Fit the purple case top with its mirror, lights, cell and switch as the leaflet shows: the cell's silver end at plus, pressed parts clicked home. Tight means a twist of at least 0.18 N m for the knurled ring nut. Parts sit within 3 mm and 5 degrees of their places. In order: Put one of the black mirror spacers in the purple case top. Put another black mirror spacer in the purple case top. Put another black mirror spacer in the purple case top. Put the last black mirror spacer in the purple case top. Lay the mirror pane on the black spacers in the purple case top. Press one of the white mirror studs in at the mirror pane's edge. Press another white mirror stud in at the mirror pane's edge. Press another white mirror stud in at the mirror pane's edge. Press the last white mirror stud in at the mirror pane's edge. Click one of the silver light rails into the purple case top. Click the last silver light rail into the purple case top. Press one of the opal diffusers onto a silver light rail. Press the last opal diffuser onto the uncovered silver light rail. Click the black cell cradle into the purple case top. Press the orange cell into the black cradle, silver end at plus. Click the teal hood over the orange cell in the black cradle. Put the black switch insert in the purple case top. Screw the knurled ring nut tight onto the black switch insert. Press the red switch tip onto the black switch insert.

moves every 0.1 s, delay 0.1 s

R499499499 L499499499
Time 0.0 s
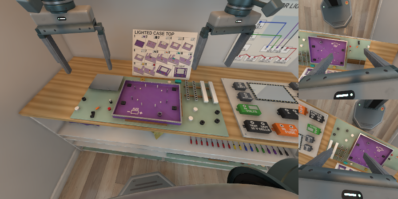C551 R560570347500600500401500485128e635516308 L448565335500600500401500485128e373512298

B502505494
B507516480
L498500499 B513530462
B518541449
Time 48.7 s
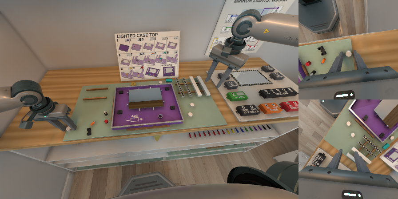C551 R580604359500600500439500579050e645534303 L398641315500600500401500490041e338556258

hold
hold
L499499499500500500460
L499499499500500500460
L499499499500500500460
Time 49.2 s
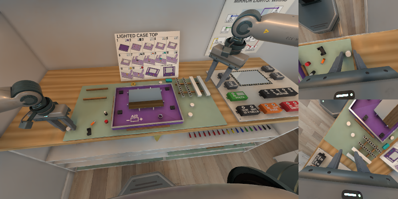C551 R580604359500600500439500579050e645534303 L398642315500600500401500490025e338557258

hold
L500497499
L500485499
L501472500
R500499499 L509463503
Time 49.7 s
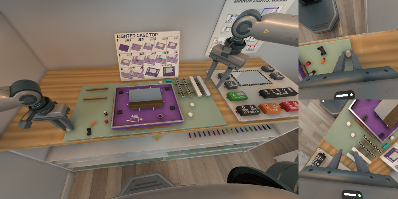C551 R580604359500600500439500579050e645534303 L398640315500600500401500490023e338556257

L520462508
L536473516
L549487523e524493556
L558497527e530497564
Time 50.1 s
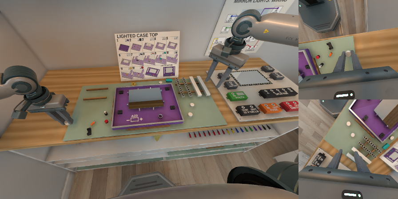C551 R580604359500600500439500579050e645534303 L404628318500600500401500490023e340552263

L560500528e536498564
L560500528e539501561
L560500527e543501558
L560499528e546502555
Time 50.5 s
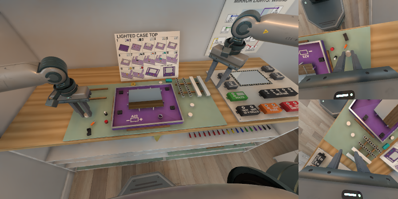C551 R580605359500600500439500579050e645534303 L425627328499600499401499490023e352551286

L560500528e548502551
L560500528e550503547
L560500528e552503543
L559500527e552503539
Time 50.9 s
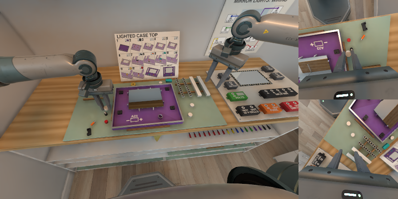C551 R580605359500600500439500579050e645534303 L447628339499600499401499490023e370551305

L555501525e551503534
L541506518e540504524
L525512511e523509513
L510510505
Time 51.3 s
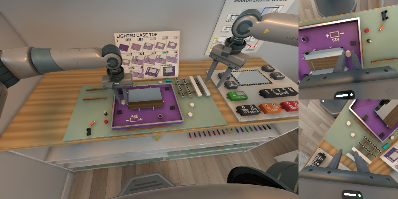C551 R580604359500600500439500579050e644534303 L466628348499600499401499490023e388552318

L503505501
hold
hold
hold
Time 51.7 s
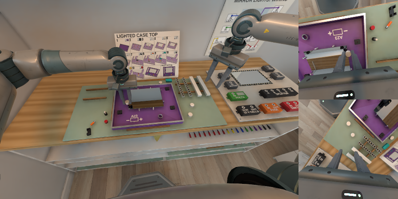C551 R580604359500600500439500579050e645534303 L469631349500600500401500490023e391554319

hold
hold
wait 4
L498499499
hold
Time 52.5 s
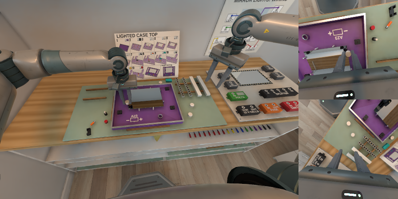C551 R580604359500600500439500579050e644534303 L469631349500600500401500490023e390554319

hold
hold
L498504498
L498508498
L498511498
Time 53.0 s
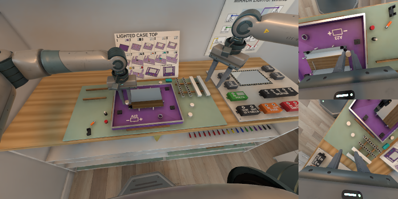C551 R580604359500600500439500579050e644534303 L469631349500600500401500490023e390554319

L498511499
L499508499
hold
hold
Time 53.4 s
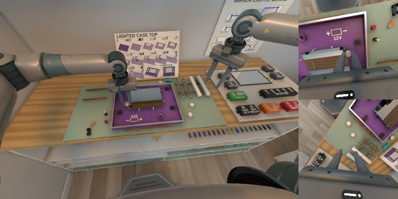C551 R580604359500600500439500579050e644534303 L469635349500600500401500490023e389556319

hold
L498503499
L498505499
L498508499
L498510499
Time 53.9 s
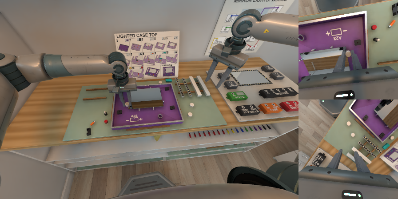C551 R580604359500600500439500579050e644534303 L469636349500600500401500490023e390557319

hold
L498508499
L498502499
L498497499
L498495499
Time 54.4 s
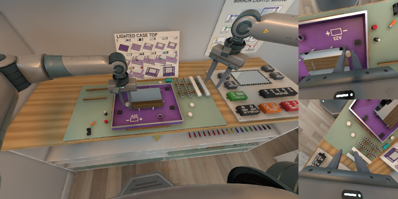C551 R580604359500600500439500579050e644534303 L469636350500600500401500490023e390557319

hold
hold
hold
L499496498
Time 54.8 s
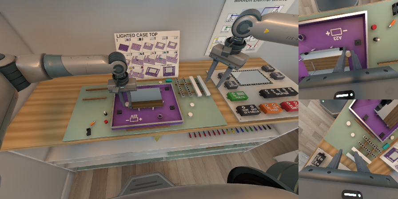C551 R580604359500600500439500579050e644534302 L468636349500600500401500490023e390557319

hold
L499497499500500500511
hold
hold
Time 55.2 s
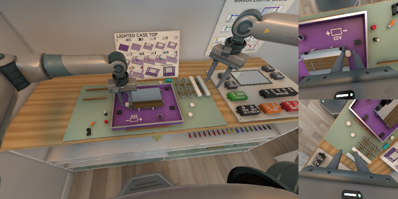C551 R580604359500600500439500579050e644534302 L468635349500600500401500490034e390557319

hold
R498501499500501500492 L500498499
R491509496 L499486498
R483520492 L497473498501501500516
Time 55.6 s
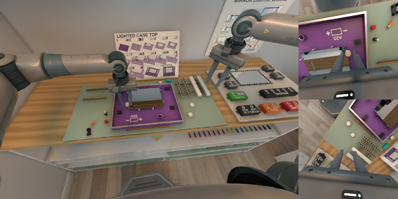C551 R580605359500600500440500580042e644534303 L468635349500600500401500490034e390556319

R473533487500501500500 L485464497500504500500
R468541485 L472462495500508500500e476475486
R465547484500502500500e481512525 L455467493500511499500
R468549485e482513524 L445473492500514499500
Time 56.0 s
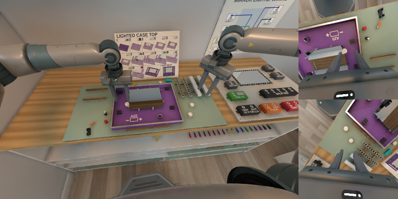C551 R570617355501600500440500580042e641536307 L462622348500600500400500496050e385549317

R477549489e485515520 L439477491500516500500
R487548493 L438479490499517500500
R495540497 L438479490499517501500
R499530498 L438479491500516501500
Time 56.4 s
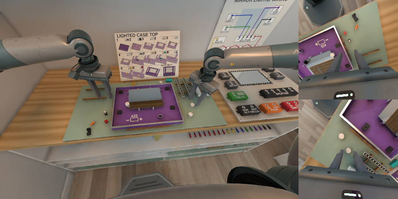C551 R563635352501600500441501581042e636542315 L441614346501600500401501516050e369544304

R500516499 L438479490500516501500
L439479490500516500500
L448482492500514500500
L460486493500511501500e483494475
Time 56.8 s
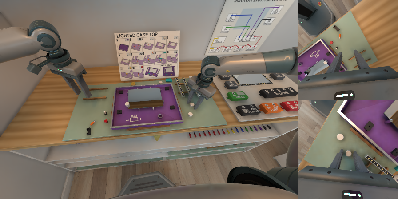C551 R563641352500600500441500581042e635546316 L419606343501600500407501536050e355542289

L477492496
L490496498
hold
L499499499499500500500
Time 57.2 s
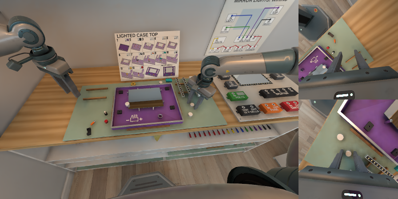C551 R563641352500600500441500581042e636546316 L411604342500600500410500543050e350541282

L500499499
L500499499500500500500
hold
hold
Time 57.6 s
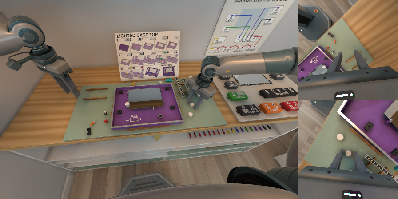C551 R563641352500600500441500581042e636546316 L411604342500600500410500543050e350541282

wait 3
L501500499
hold
hold
L500499499
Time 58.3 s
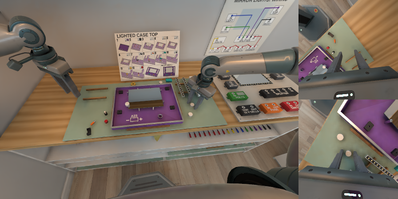C551 R563641352500600500441500581042e636546316 L411604342500600500410500543050e350541282

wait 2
R500499499500500500460
R500499499500500500460
R500499499500500500473
hold
R500493499
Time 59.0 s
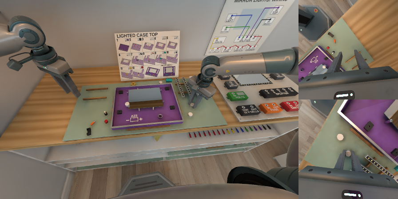C551 R563641352500600500441500581023e636546316 L411604342500600500410500543050e350541282

R500481499
R496468501
R490460504
R478465511e481480516
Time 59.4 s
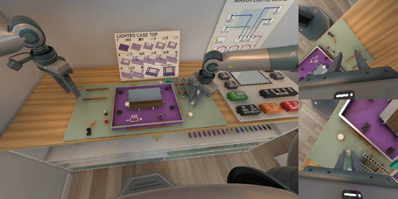C551 R562634352500600500441500581023e636544315 L411604342500600500410500543050e350541282

R463479521
R452492527
R446499530
R444500530
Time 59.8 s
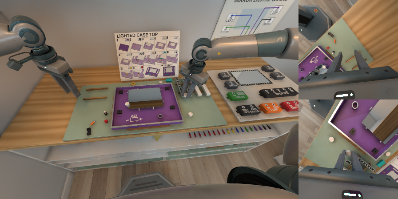C551 R549627360501600499441501581023e626538324 L411604342500600500410500543050e350541282

R445500530e446500534
R446500529e446499530
R447500529
R456504524
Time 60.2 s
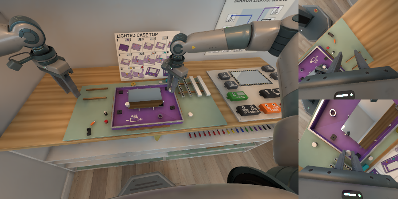C551 R532627369501600499441501581023e607537337 L411604341500600500410500543050e350541282

R470510516
R486512508
hold
R500503499
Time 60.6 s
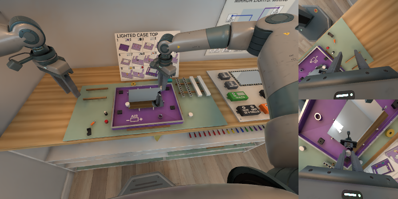C551 R519631376501600500441501581023e594540342 L411604341500600500410500543050e350541282

hold
hold
hold
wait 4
R500503500
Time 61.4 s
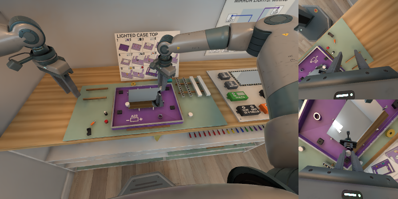C551 R519631376500600500441500581023e594540343 L411604341500600500410500543050e350541282

R500507500
R500511500
R500511499
R500508499
